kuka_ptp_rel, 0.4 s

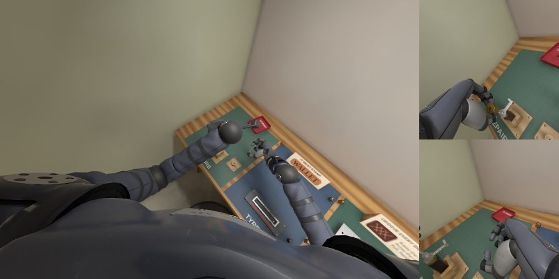R joints -10 27 -21 114 17 -36 65, 460 -114 119, 23 69 -68, 95 -31 0, 11, tips 18 28 106, 17 65 108, 7 43 74, -10 41 66, -21 39 59. L joints 21 3 -49 111 -20 -113 68, 453 38 189, 0 0 -100, -87 -49 0, 16, tips 15 -29 125, 23 -59 125, 6 -61 126, -10 -43 56, -22 -41 51. Torso joints 859. Base. Head 12 60. Camera 116 14 734, 49 10 -86, 21 -98 0

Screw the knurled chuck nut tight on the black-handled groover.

L: PTP_REL {A1 -0.73, A2 0.28, A3 -0.19, A4 -0.77, A5 -0.19, A6 1.34, A7 0.62}
L: GRIP(1.6)
